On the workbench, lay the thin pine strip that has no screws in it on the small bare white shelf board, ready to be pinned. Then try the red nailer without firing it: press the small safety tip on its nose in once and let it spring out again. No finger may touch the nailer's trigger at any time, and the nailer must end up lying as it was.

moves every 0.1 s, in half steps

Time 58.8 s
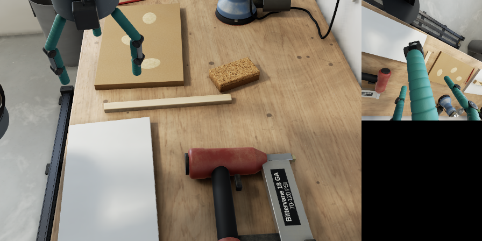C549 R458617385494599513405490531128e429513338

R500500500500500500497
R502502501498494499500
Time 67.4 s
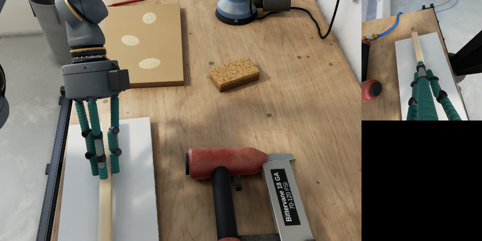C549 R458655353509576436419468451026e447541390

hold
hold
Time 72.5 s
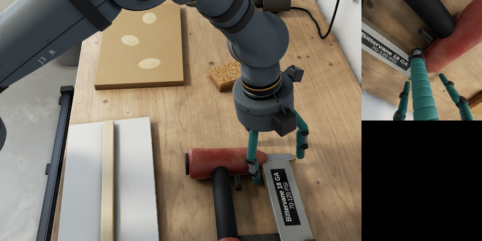C549 R538665367519598499402519504103e485552351

R500500500500500500497
R500500500
R500500500500500500475
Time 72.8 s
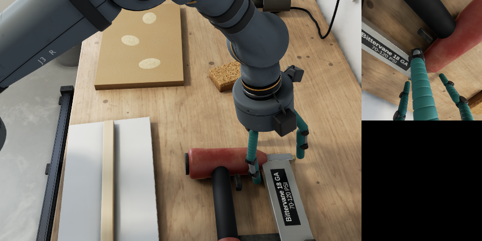C549 R538665367519598499402519504103e485552351

hold
R500502500
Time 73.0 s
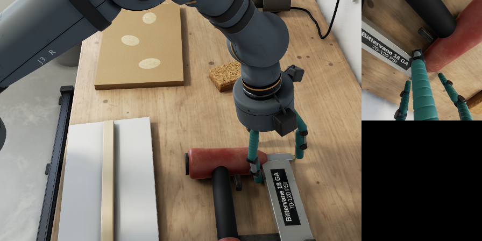C549 R539665367520598499402520504094e485552351

hold
hold
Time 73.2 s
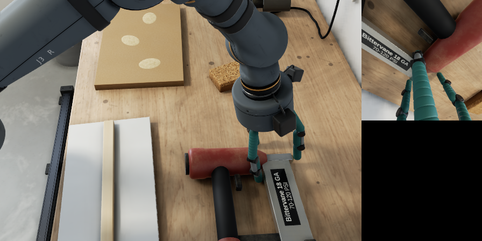C549 R538665367520598498402520504089e485552351

hold
hold
hold
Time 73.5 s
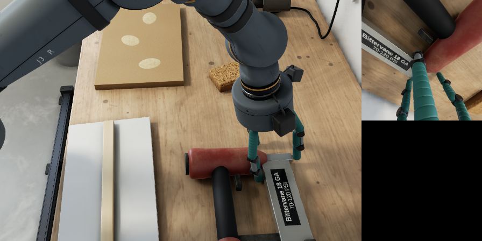C549 R538665367520598498402520504088e485552351

R500504503500498503515
hold
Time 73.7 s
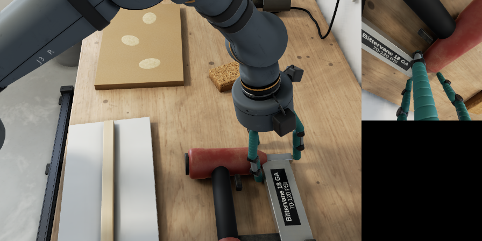C549 R538665367520598499402520504088e485552351

hold
R500502500
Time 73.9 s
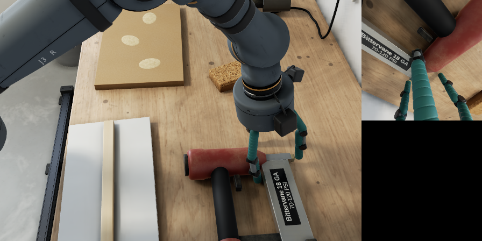C549 R538665367519598498402519504100e485553351

hold
hold
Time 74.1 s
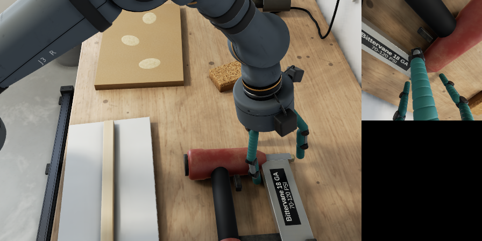C549 R538665367519598499402519503103e486553351

R500492500
R496476502
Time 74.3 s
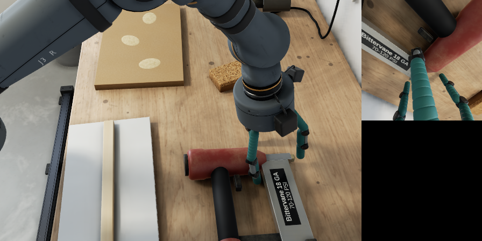C549 R538665367519598499402519503103e485552351

R489450501500500497500
R480426499500500497503
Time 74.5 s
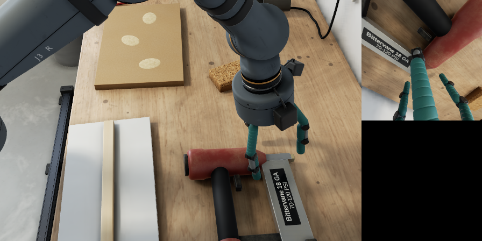C549 R537660367520598499402520503103e483548351

R467414496501500493511
R452414489502500486500
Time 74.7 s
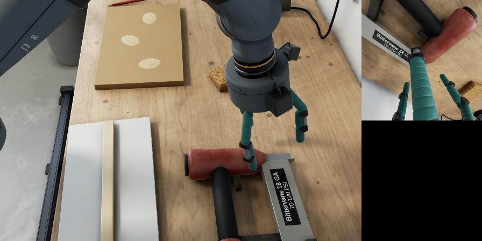C549 R534650367523597499403523503110e477540349

R440420484501500480514
R439426483502500478500
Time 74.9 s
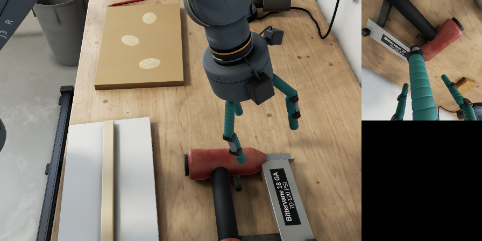C549 R527641365531595500405531503117e468530346

R448440488503500481511
R462460492502500488500
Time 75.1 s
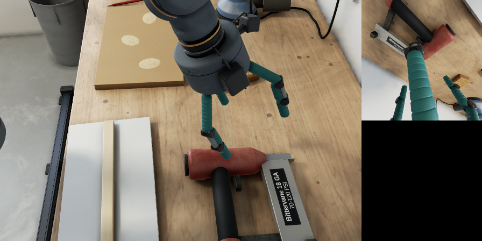C549 R521634363539592502408538504128e458523344

R477480496501500496500
hold
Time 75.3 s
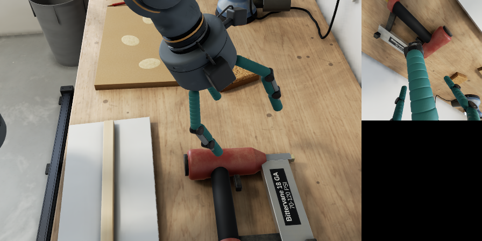C549 R518631363541591503409541504128e454520342

hold
R500502500
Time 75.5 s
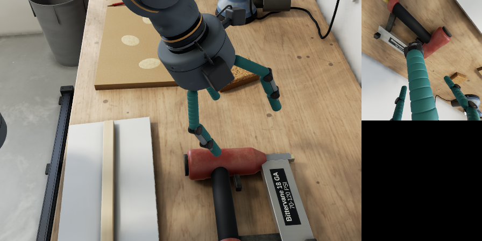C549 R518631363541591503409540504128e454520343

hold
hold
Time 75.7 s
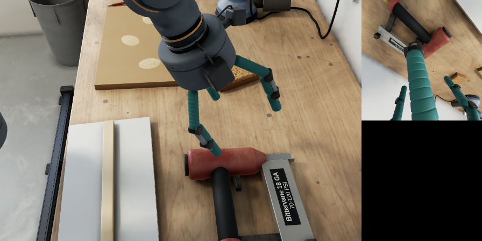C549 R518631363540591503409540504128e454520342

hold
hold
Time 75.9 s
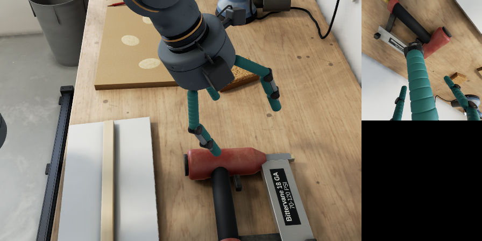C549 R518631363540591503409540504128e454520342

hold
hold
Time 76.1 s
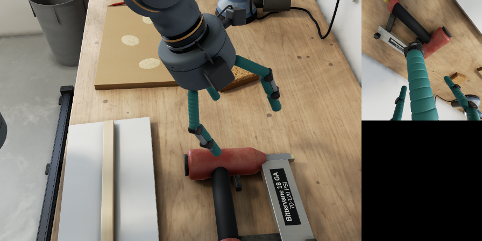C549 R518631363540592503408540504128e454520342

hold
hold
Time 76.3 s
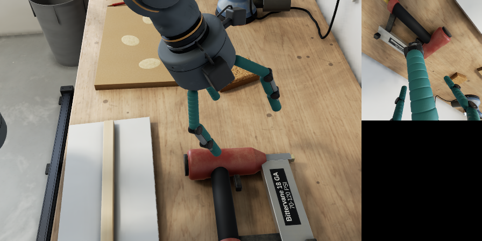C549 R518631363540591503409540504128e454520342

hold
hold
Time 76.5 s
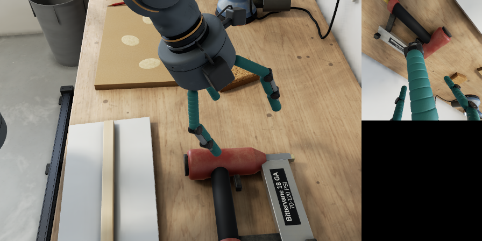C549 R518631363540591503408540504128e454520342

done
